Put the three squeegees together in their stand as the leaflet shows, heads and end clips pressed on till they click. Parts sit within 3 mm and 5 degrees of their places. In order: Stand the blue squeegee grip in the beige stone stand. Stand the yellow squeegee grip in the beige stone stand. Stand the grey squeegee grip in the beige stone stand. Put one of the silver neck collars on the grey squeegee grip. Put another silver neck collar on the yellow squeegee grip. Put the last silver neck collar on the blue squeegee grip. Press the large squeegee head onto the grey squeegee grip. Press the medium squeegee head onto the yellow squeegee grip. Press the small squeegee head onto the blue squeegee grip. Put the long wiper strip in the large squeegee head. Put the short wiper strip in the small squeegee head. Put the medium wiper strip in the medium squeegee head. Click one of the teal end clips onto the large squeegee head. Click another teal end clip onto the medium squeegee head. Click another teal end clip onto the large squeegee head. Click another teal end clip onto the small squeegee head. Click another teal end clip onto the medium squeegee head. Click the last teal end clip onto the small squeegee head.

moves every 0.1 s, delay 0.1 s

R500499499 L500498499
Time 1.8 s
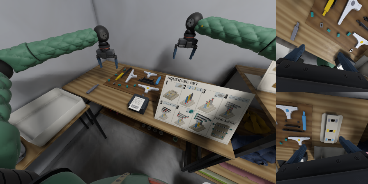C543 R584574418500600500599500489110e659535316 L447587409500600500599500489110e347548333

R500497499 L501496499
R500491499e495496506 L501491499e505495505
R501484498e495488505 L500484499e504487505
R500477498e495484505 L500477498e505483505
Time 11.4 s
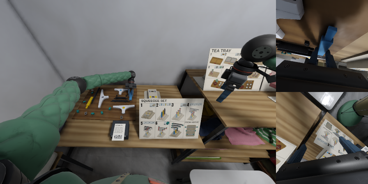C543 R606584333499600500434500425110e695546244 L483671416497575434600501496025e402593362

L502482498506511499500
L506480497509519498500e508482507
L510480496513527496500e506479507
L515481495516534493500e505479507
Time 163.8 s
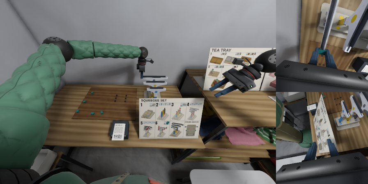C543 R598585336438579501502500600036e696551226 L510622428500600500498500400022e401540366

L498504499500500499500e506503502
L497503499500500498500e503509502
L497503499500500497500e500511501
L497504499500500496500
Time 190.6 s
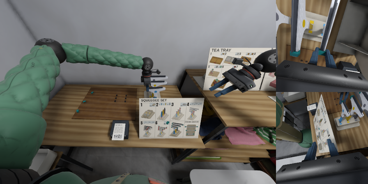C543 R598584336438579501502500600036e696551227 L521625389510600500498500400022e394542364

L499496498500500499500
L499490498
L499479499
L501468499
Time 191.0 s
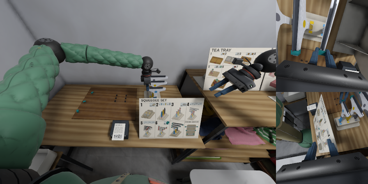C543 R598585336438579501502500600036e696551227 L521623388511599500498500400022e393541364

L507457499500500501500
L514453498500500502500e521477504
L526460498500500502500e532478507
L537469498500500502500e542484510
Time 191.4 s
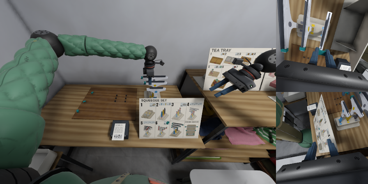C543 R598585336438579501502500600036e697551227 L525605388509600500498500400022e396534364

L543489498500500502500e550497513
L546505499e552505513
L540522498501500501500
L532530498501500501500
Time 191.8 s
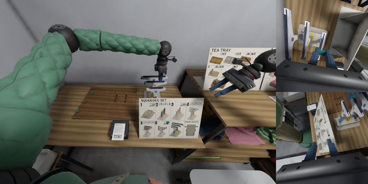C543 R598585336438579501502500600036e696551227 L544603388506600499498500400022e414529368

L522531498
L512527498500500500500e524519506
L504516499e514510503
L501508499e510508502
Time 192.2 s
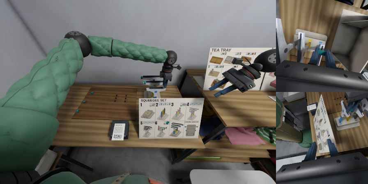C543 R598585336438579501502500600036e696551227 L553616387505600500498500400022e426536371

L499503499
hold
hold
hold
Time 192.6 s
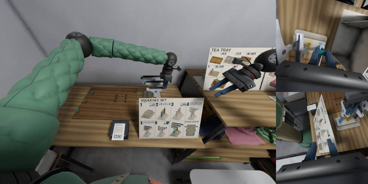C543 R598584336438579501502500600036e696551227 L553617388505600500498500400022e427536371

L499500499500500501500
L499502499
L499504499501500501500
L499504499
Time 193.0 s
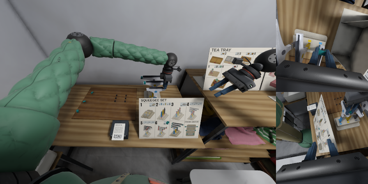C543 R598584336438579501502500600036e696551227 L553618388504600500498500400022e428537371

L499503499
L499504499500500500500
L499504499
L499504499
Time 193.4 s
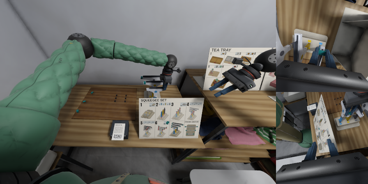C543 R598584336438579501502500600036e696551227 L553621388503600500498500400022e428538371

L500503499500500501500
L501503499500500503500
L501503498500500504500
L502503498500500505500
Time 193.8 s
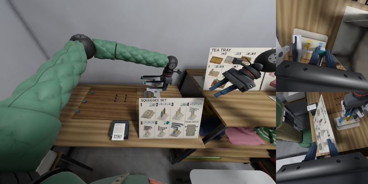C543 R598584336438579501502500600036e696551227 L554623388500600500498500400022e430539372

L501502499501500505500
L501502500501500505500
L500503499500500505500
L500504499500500504500
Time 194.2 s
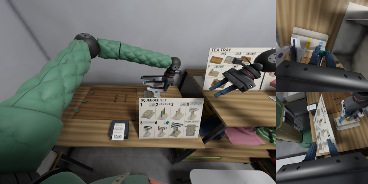C543 R598584336438579501502500600036e696551227 L555624388493600501498500400022e435538372

L499504499500500503500
L498505499
L498505499500500502500
L497506500
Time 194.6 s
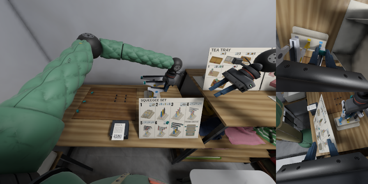C543 R598584336438579501502500600036e696551228 L555625388490599500498500400022e438538372

L497507500
L496507499500500501500
L497499499500500500500
hold
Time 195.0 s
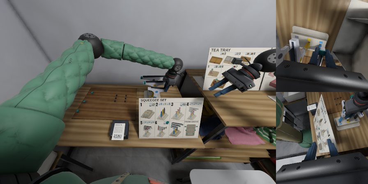C543 R598584337438579501502500600036e696551228 L555625388488599500498500400022e440538372

hold
hold
hold
hold
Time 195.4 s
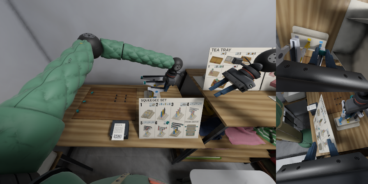C543 R598584336438579501502500600036e696551227 L555625388489599500498500400022e439538372

L498495499
L498488499
L500476501500500499500
L503465504500500498500e503487498
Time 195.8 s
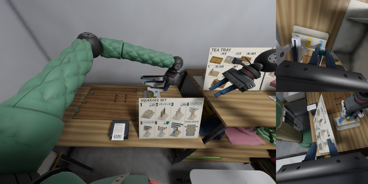C543 R598584336438579501502500600036e696551227 L555622388489599500498500400022e439537372

L505463513500500497500
L507469522500500496500
L506486530500500495500
L505505534500500495500
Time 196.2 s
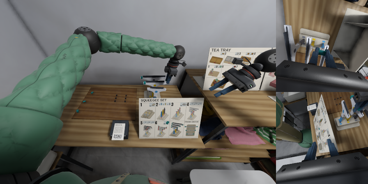C543 R598584336438579501502500600036e696551227 L558608395494600500498500400022e438531371

L503518530500500495500e509520503
L502522522e511521503
L500517512501500498500e509516502
L499510503e507511501
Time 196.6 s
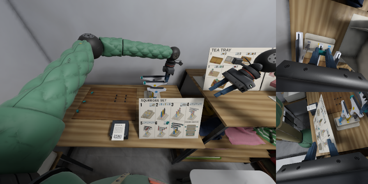C543 R598585336438579501502500600036e696551227 L560617407499600499498499400022e440538371

Le508508501
L499500499
hold
hold
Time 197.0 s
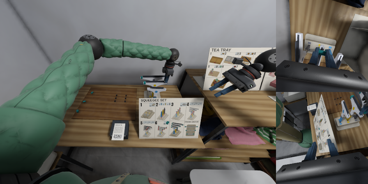C543 R598584336438579501502500600036e696551227 L560618407499600500498500400022e440539372

hold
hold
L499499499
L500501499501499499500
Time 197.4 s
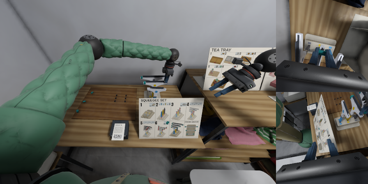C543 R598584336438579501502500600036e696551227 L560618407499600500498500400022e440540372

L500503500501499498500
L499503500
L499503499
L499504499
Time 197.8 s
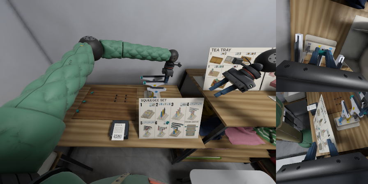C543 R598584336438579501502500600036e696551227 L560620408501600501499501400022e439541372

L499504499
L499503499
L499503499500500501500
L500503499500500502500
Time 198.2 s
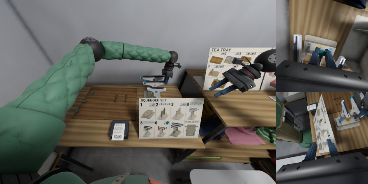C543 R598584336438579501502500600036e696551227 L560622408501600501499501400022e439542372

L501503499500500503500
L501503498500500504500
L501503498500501504500
L500503499500501504500
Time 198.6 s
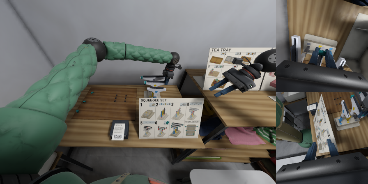C543 R598584336438579501502500600036e696551227 L561624408497600500499500400022e443543372

L499504500501500504500
L500504499501500503500
L500505499500500503500
L499505499500500503500
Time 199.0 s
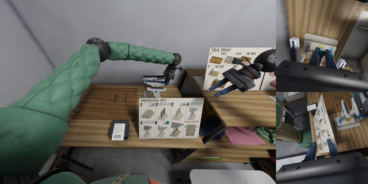C543 R597584336438579501502500600036e696551227 L562626408491600501498501400022e447542372

L498506499500500503500
L498506499
L497507499500500501500
L497507499
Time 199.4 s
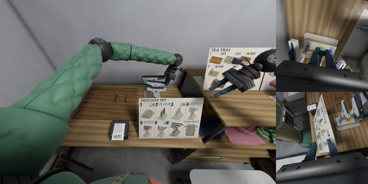C543 R597584336438579501502500600036e695551228 L562627408487599500498500400022e450543372

L498499499
L497498499
hold
hold
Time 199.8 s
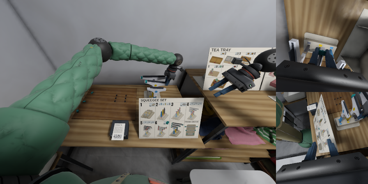C543 R597584336438579501502500600036e695551227 L562626408487599500498500400022e450543372

hold
hold
L498496499
L498490499
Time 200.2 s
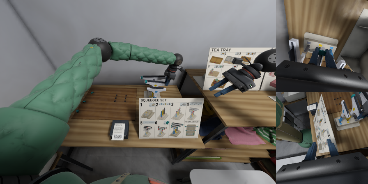C543 R597584336438579501502500600036e696551227 L562626408487599500498500400022e450543372

L500478500
L502466501e510488498
L503453503500500499500e509482497
L503444505500500498500e506479496
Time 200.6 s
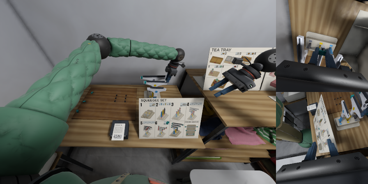C543 R598584336438579501502500600036e696551227 L563616408487599500498500400022e450538371

L503439509500500497500e508479496
L503443515500500497500e511483496
L503458520500500497500e515491497
L503479524500500497500
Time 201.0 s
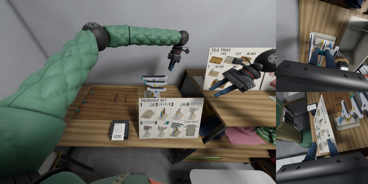C543 R597584336438579501502500600036e696551227 L565592414491600500498500400022e450528370

L503507525500500497500
L502530523500500497500
L500547517501500497500e512532504
L499552512501500497500e511534504
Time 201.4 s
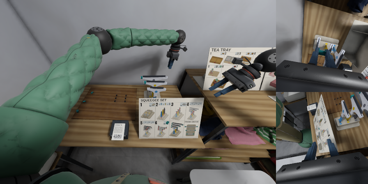C543 R597584336438579501502500600036e695551227 L566598424495600499498499400022e453531370

L499546506e511534503
L499535502500500498500e511528502
L499521500
L499511500
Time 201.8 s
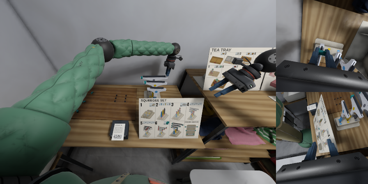C543 R597584336438579501502500600036e696551226 L566616427498600500498500400022e454542371

hold
hold
hold
hold
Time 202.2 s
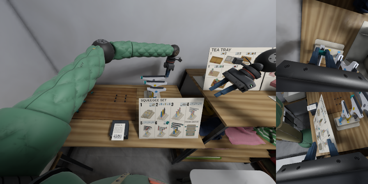C543 R597584336438579501502500600036e696551227 L566618427498600500498500400022e454544372

hold
hold
hold
L500499498501499499500
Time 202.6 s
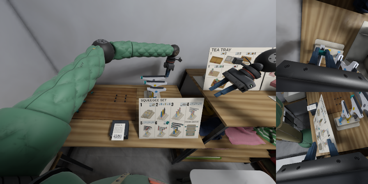C543 R597584336438579501502500600036e696551227 L566618427498600500498500400022e454544372

L500502499501499498500
L500504499
L499504500
L499504499
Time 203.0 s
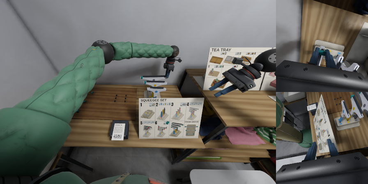C543 R597584336438579501502500600036e696551227 L567620427500600500499500400022e453545372

L499504499
L499504499
L499504499
L499504499
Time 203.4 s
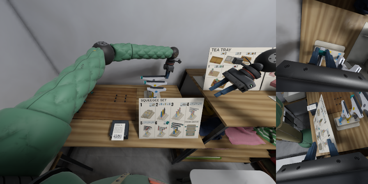C543 R597584336438579501502500600036e696551227 L567622427500600501499501400022e453547372

L500504499500500502500
L500504499500500504500
L501504498500500504500
L500504498500500504500
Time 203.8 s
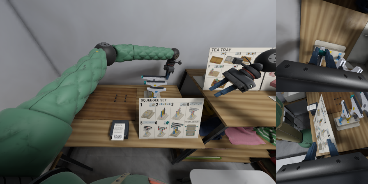C543 R598584336438579501502500600036e696551227 L568624428496600500499500400022e456548372

L499504499500500504500
L499504499500500504500
L499505499501500503500
L499506499501500503500e519505497
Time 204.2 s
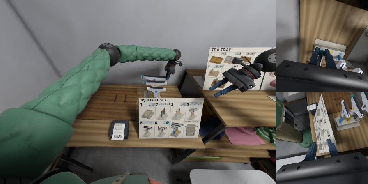C543 R597584336438579501502500600036e695551227 L568626427491600500499500400022e460548371

L499506499500500504500
L498506499500500504500
L498507499
L496507500500500502500
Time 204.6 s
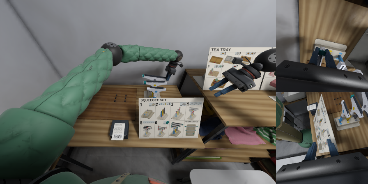C543 R597584336438579501502500600036e695551227 L569627428486599501498501400022e464547371

L495507500
L495507500
L499498499500500500500
hold
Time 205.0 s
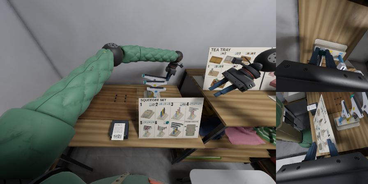C543 R597584336438579501502500600036e695551228 L569628428485599501498501400022e465548371

hold
hold
hold
hold
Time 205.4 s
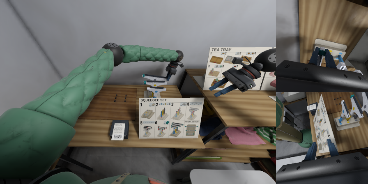C543 R597584336438579501502500600036e695551227 L569627427485599501498500400022e465548370

L494496499500500497500
L491492499500501493500
L491490500500501492500
L493491499500500492500
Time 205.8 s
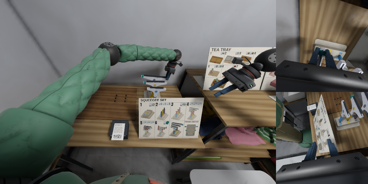C543 R597584336438579501502500600036e695551227 L567626427491600501498501400022e460547371

L496492499500500493500
L496494499500500495500
L498496498500500497500
hold
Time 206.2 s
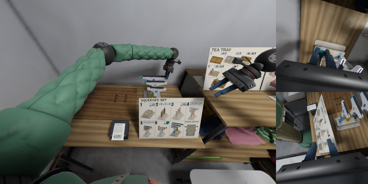C543 R598584336438579501502500600036e696551227 L566623427499600501498501400022e454548372

hold
hold
L499499499500500499516
hold
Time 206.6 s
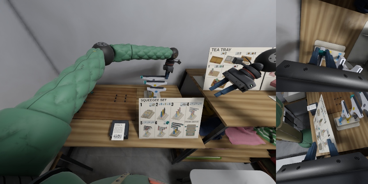C543 R597584336438579501502500600036e696551227 L566623427500600500498500400022e453548372

hold
hold
hold
hold
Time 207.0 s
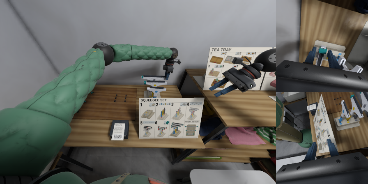C543 R597584336438579501502500600036e696551227 L566623427500600500498500400038e453548372

L498495499
L498491499
L494484499e505494499
L488476499500501500500
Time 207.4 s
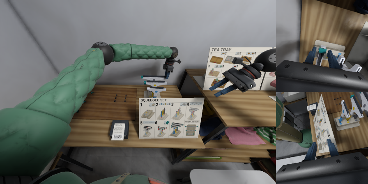C543 R597584336438579501502500600036e696551227 L566622427500600500498500400038e452547372

L476470500500502500500
L462472499
L448478500500502500500e462491500
L438488501500503500500e453494498
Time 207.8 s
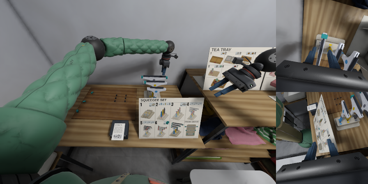C543 R597584336438579501502500600036e695551227 L554610427500600501496501400038e442541372

L433497500e448501496
L433504500499502500500e451506495
L431508500499503500500e449507492
L433511500500503500500e451509490
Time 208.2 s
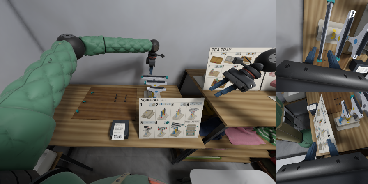C543 R598584336438579501502500600036e696551227 L526610428501600500492500400038e417538370

L433513500500502501500e453510488
L434514500500502501500e456512487
L433515501500503500500e456513485
L434516500499503500500e458511483
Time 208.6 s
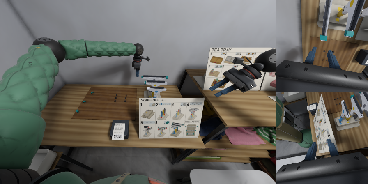C543 R598584336438579501502500600036e696551226 L498616429500600501488501401038e393541363

R499499499 L433518500499503500500e460511482
L434518500500502500500e462512481
L434519500500502500500e465514481
L435520500500503500500e465515479
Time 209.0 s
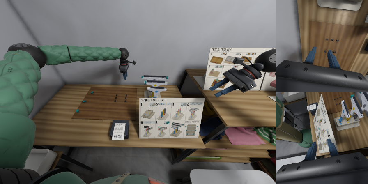C543 R598584336438579501502500600036e697551226 L470624429501600500485500401038e373544354

L434520500500503500500e469514480
L434521500500502500500e471511479
L436522500500502500500
L436521501500503501500
